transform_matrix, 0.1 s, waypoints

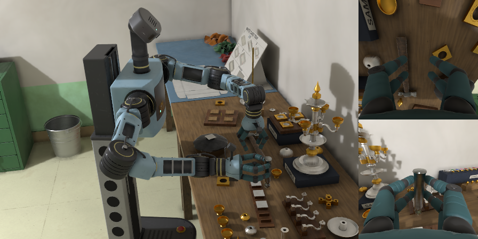R 523 -343 173, 100 1 0, 1 -100 -1, 15, tips 18 -13 130, 19 18 130, -19 16 131, -19 -14 131. L 483 -52 91, -2 6 -100, -96 -26 0, 42, tips 19 29 131, 19 -29 131, -19 -29 131, -19 29 131. Base. Camera 445 -1567 967, -14 88 -45, 99 13 -6
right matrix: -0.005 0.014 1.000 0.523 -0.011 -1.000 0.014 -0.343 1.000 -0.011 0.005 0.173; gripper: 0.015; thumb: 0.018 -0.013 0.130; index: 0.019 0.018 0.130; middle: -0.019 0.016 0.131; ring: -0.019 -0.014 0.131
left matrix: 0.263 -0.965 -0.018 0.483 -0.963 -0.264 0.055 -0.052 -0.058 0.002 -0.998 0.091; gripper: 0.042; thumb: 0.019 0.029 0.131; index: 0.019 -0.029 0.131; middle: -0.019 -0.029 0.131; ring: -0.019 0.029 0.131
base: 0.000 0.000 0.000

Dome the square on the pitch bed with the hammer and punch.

right matrix: -0.008 0.014 1.000 0.523 -0.014 -1.000 0.014 -0.344 1.000 -0.013 0.008 0.173; gripper: 0.001; thumb: 0.018 0.015 0.114; index: 0.019 -0.026 0.098; middle: -0.019 -0.028 0.098; ring: -0.019 0.028 0.098
left matrix: 0.268 -0.963 -0.014 0.518 -0.962 -0.268 0.056 -0.051 -0.058 -0.001 -0.998 0.090; gripper: 0.026; thumb: 0.019 0.019 0.129; index: 0.019 -0.014 0.128; middle: -0.019 -0.014 0.128; ring: -0.019 0.014 0.128
